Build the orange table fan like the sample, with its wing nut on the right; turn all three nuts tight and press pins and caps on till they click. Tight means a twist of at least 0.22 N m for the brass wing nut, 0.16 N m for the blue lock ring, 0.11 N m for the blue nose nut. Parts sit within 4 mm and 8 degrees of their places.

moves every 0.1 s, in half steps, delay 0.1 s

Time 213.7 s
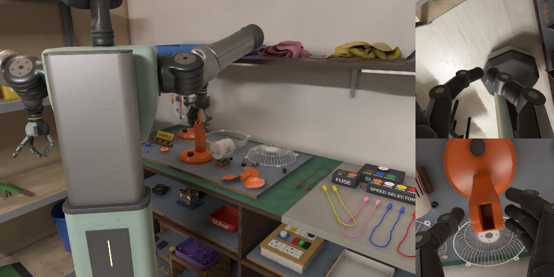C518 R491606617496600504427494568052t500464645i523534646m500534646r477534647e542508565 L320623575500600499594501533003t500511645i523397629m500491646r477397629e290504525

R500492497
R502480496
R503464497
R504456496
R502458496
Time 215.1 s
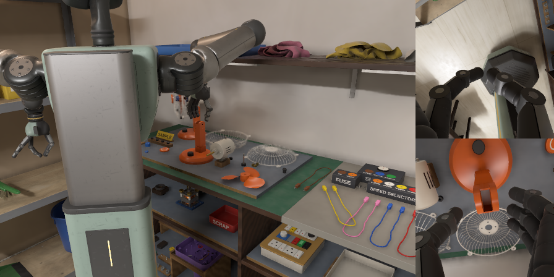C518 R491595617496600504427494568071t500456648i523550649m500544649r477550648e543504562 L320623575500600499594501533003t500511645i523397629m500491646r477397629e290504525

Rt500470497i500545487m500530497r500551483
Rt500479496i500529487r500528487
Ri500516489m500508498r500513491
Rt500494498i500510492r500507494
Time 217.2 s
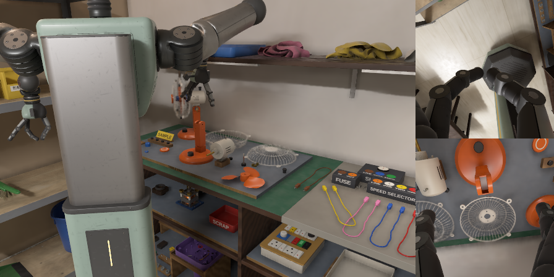C518 R491577617496600504427494568126t500424645i523599632m500574647r477603629e542485562 L320604575500600499594501533003t500511645i523397629m500491646r477397629e290485525

B486512481
B474522464
B465531451
B459536444
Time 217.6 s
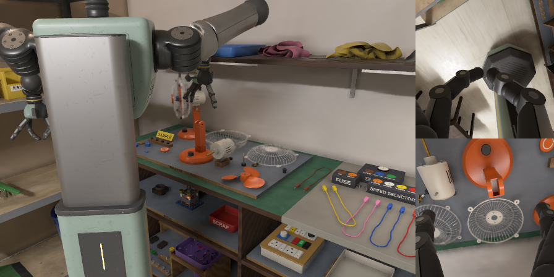C518 R495578609496600503430495572126t500424645i523599632m500574647r477603629e543485550 L322604576499600498596501528003t500511645i523397629m500491646r477397629e288485526

B458537444
B463533449
B471526458
R504506510 B481517472
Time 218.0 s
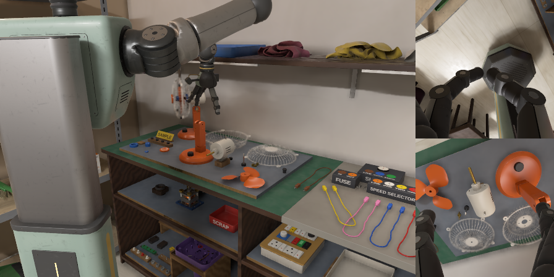C518 R499576575497600505443494582126t500424645i523599632m500574647r477603629e538485512 L323603571500600499599500512003t500511645i523397629m500491646r477397629e283485531

B493507488
hold
hold
hold
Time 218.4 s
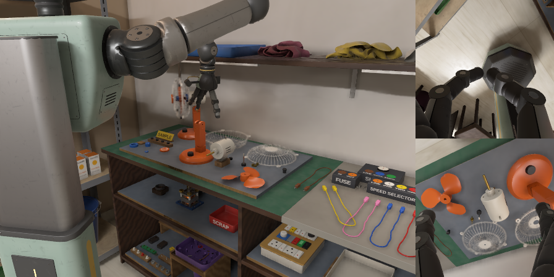C518 R500577568497600505447494585126t500424645i523599632m500574647r477603629e535485502 L324604573499600499600501506003t500511645i523397629m500491646r477397629e283485533

hold
hold
hold
hold
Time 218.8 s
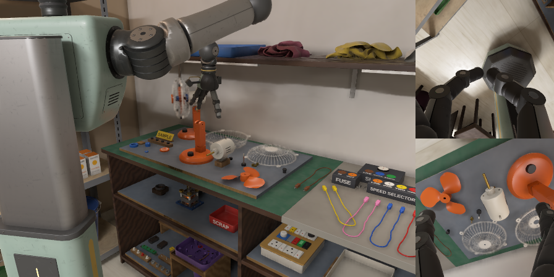C518 R500576567497600505447494585126t500424645i523599632m500574647r477603629e535485501 L324604573499600499600501507003t500511645i523397629m500491646r477397629e282485532

hold
hold
R510502488500516500500t500503500m500498500
R519504477499536501500t500506500m500494500
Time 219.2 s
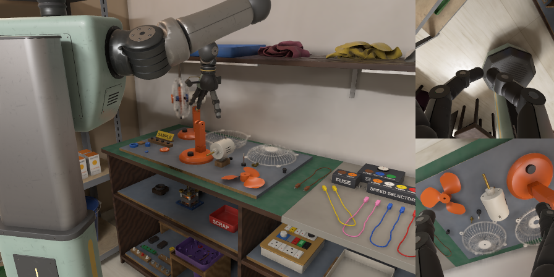C518 R500577568497600505448494585126t500424645i523599632m500574647r477603629e536485501 L324604573499600499600501506003t500511645i523397629m500491646r477397629e282485533

R533508467497560503500t500509500m500491500
R544514462496574501500t500510500m500490500
R555522466496574501500t500511500m500490500e521518467
R563530475497566500500t500509500m500489500e518520473
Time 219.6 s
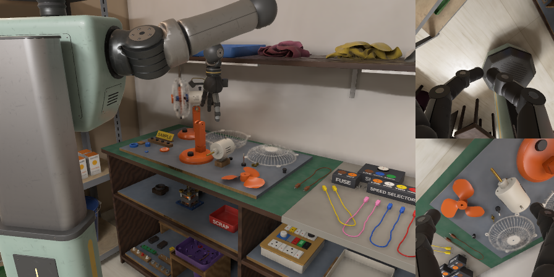C518 R507579562498600504485496599115t500433645i523599632m500565647r477603629e540489496 L324604573499600499600501507003t500511645i523397629m500491646r477397629e282485533

R574542486497554500500t500507500m500489500
R584552494497544500500t500506500m500489500
R592558503499538499500t500506500m500489500
R595562506499534499500t500507499m500489499
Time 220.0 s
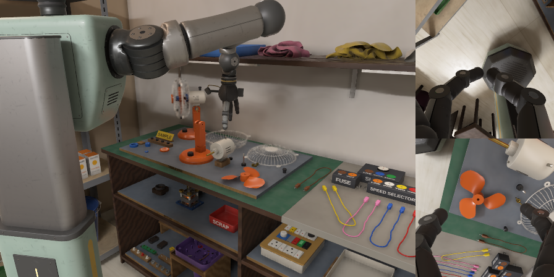C518 R525589559499600502530499595091t500442645i523599632m500551647r477603629e544497490 L324604573499600499600501506003t500511645i523397629m500491646r477397629e282485533

R594562508500532500500t500507499m500489499
R594562508500532500500t500508500m500489500
R594564508500530500500t500508500m500489500
R594564508500530497500t500509500m500488500e495548527
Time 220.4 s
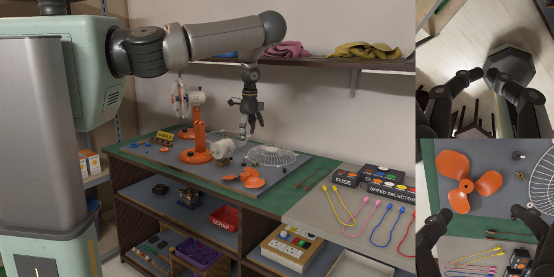C518 R543601560498600501550500586073t500449645i523599632m500540646r477603629e545502491 L324604573499600499600501507003t500511645i523397629m500491646r477397629e282485533

R593562510500532497500t500509500m500488500
R593564507499534499500t500509500m500494500
R592560508501532499500t500509500m500495500
R589558508500530497500t500511500m500497500
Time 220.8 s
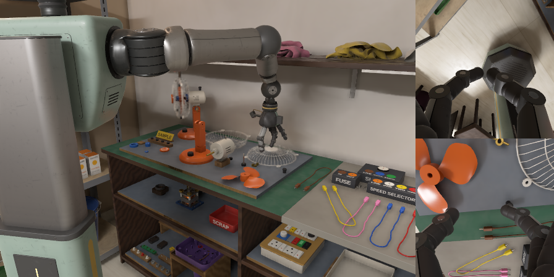C518 R566617563499600500572501570050t500459645i523599632m500527646r477603629e541515502 L324604573499600499600501507003t500511645i523397629m500491646r477397629e282485533

R573548506500524497500t500512500m500497500
R551536505501518499500t500509500m500499500
R528516501501510499500t500509498i500502498m500484496r500498502
R508502500t500501500i500503497m500499500r500500501
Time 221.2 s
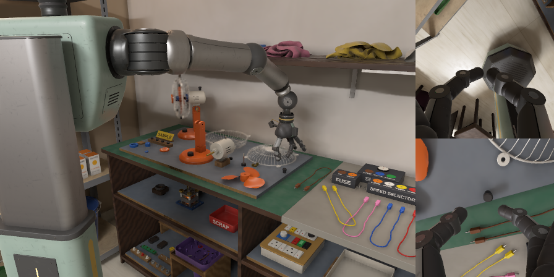C518 R581627564499600500582501557037t500470645i523599632m500525646r477603629e533526513 L324604573499600499600501506003t500511645i523397629m500491646r477397629e282485533

Rt500503500
Ri500503498
Rm500504501
R497498497t500502500i500504496r500501499
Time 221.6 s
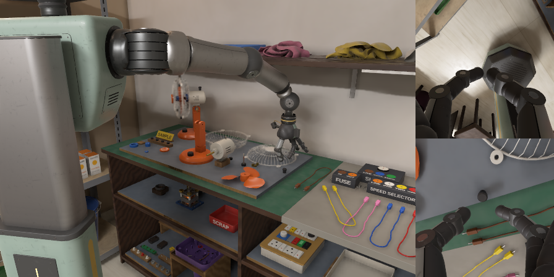C518 R581627564500600500582500557032t500473645i523599633m500522646r477602630e532526513 L324604573499600499600501507003t500511645i523397629m500491646r477397629e282485533

R497504497
R496514496r500502498
R495528494
R495540494
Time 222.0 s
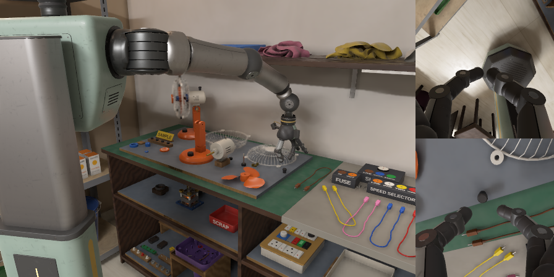C518 R581630564500600500582500557032t500474645i523602629m500524647r477601631e531528514 L324604573499600499600501507003t500511645i523397629m500491646r477397629e282485533

R495544494501502499500
R497536497
R499522496
R497512497
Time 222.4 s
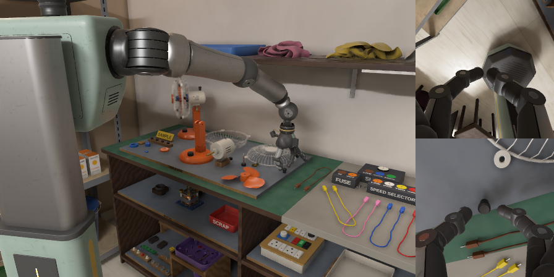C518 R581638564500600500583499556032t500474645i523603629m500524647r477601631e528535515 L324604573499600499600501506003t500511645i523397629m500491646r477397629e282485533

R497506497
hold
hold
Rt500501500m500499500r500502498
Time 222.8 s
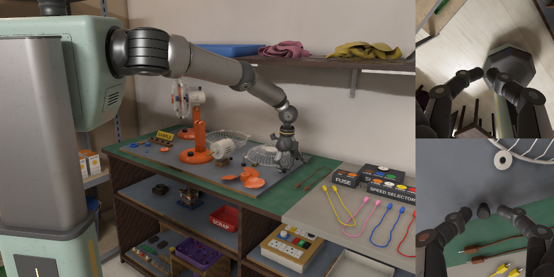C518 R581640564501600501583499556032t500474645i523603629m500524647r477601631e527537516 L324604573499600499600501507003t500511645i523397629m500491646r477397629e282485533

Rt500505500m500495500
hold
Rt500505500m500495500
Rt500505500m500495500
Rt500505500m500495500
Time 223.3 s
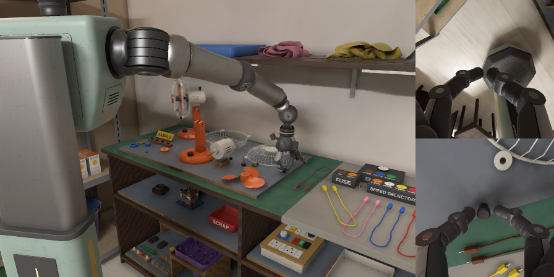C518 R581640564500600501583499556021t500480645i523603629m500518647r477600631e527537516 L324604573499600499600501507003t500511645i523397629m500491646r477397629e282485533

Rt500505500m500495500
Rt500505500m500495500
Rt500502499m500496498
Rt500509496i500497503m500485493r500500499
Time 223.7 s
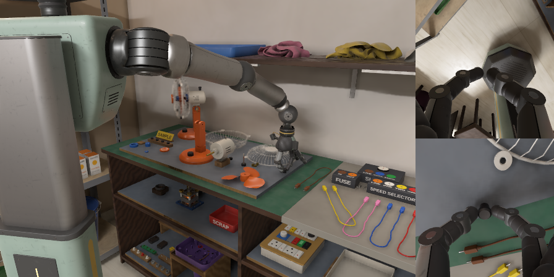C518 R581640564500600501583499556015t500483645i523603629m500515647r477600631e527537516 L324604573499600499600501507003t500511645i523397629m500491646r477397629e282485533

Rt500515493i500495505m500475488r500497503
Rt500518492i500494505m500473486r500494505
Rt500518492i500494505r500494505
Ri500494505r500494505
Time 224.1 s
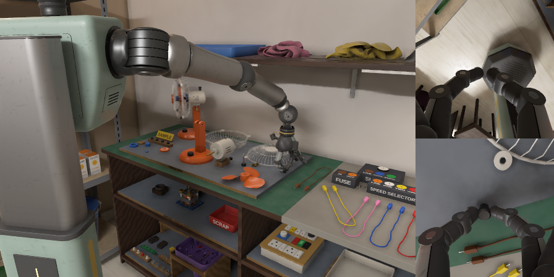C518 R581640564500600501583499556012t500484644i523597634m500513646r477595636e527537516 L324604573499600499600501506003t500511645i523397629m500491646r477397629e282485533

Ri500493505r500495504
Rr500496503
Ri500494504
Ri500494504
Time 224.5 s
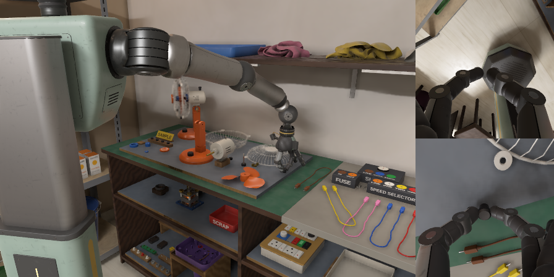C518 R581640564500600501583499556012t500484644i523590639m500513646r477590639e527537516 L324604573499600499600501506003t500511645i523397629m500491646r477397629e282485533

Ri500494504
R496496496
R495496494
Ri500500499r500499500
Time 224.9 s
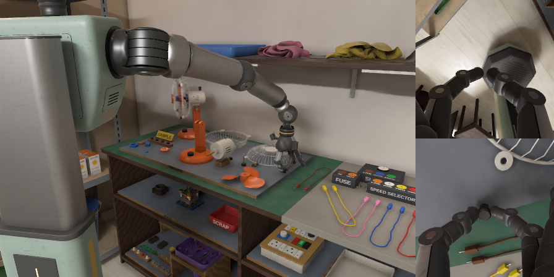C518 R580640564500600501583499556012t500484644i523584643m500513646r477589640e528536515 L324604573499600499600501506003t500511645i523397629m500491646r477397629e282485533

hold
Ri500500499
Ri500496502r500496502
R497490497i500494503r500494503
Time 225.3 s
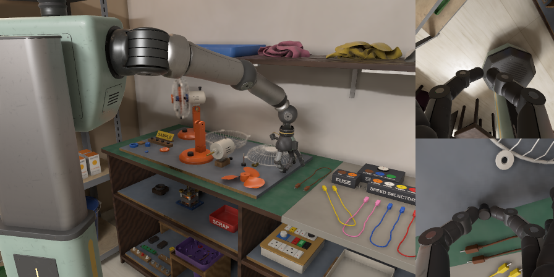C518 R580640564500600501583499556012t500484644i523584642m500513646r477588640e528536515 L324604573499600499600501507003t500511645i523397629m500491646r477397629e282485533

R497476497
R492458497i500496502r500495503
R475444499r500495502
R449438503
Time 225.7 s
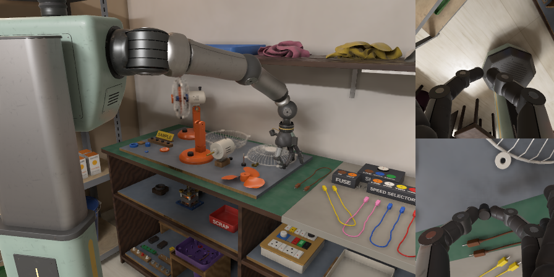C518 R578632564501600501583499556012t500484644i523578645m500513646r477581644e534528510 L324604573499600499600501506003t500511645i523397629m500491646r477397629e282485533

R419444512499500501500
R400452524
R395456536
R400458545
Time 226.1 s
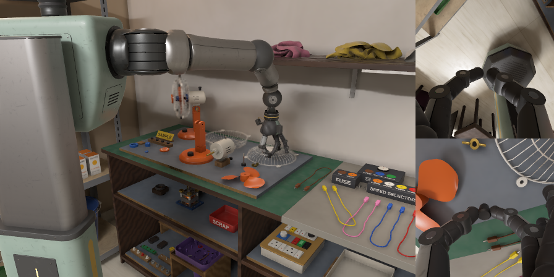C518 R562623568501600501583499556012t500484644i523578645m500513646r477578645e539521504 L324604573499600499600501507003t500511645i523397629m500491646r477397629e282485533

R404458552500500503500e477480537
R404456558e468478545
R407458555
R407458555
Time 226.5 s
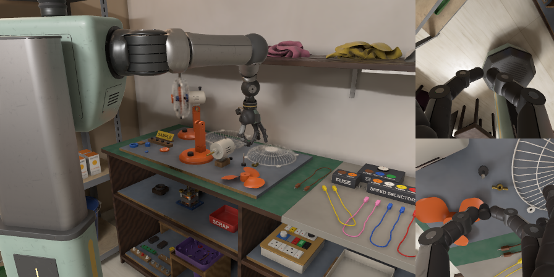C518 R539613582500600501583500556012t500484644i523578645m500513646r477578645e534515513 L324604573499600499600501506003t500511645i523397629m500491646r477397629e282485533

R406458554
R416460550500500503500
R435470538
R458482522
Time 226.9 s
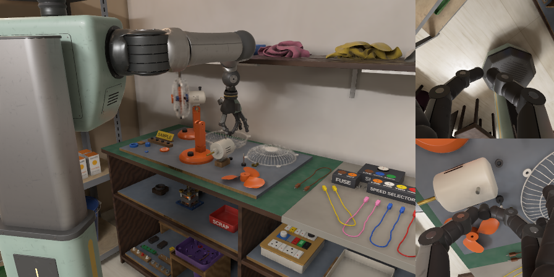C518 R521605593499600501583501556012t500484644i523578645m500513646r477578645e526513522 L324604573499600499600501506003t500511645i523397629m500491646r477397629e282485533

R483492508
R497496500
hold
hold
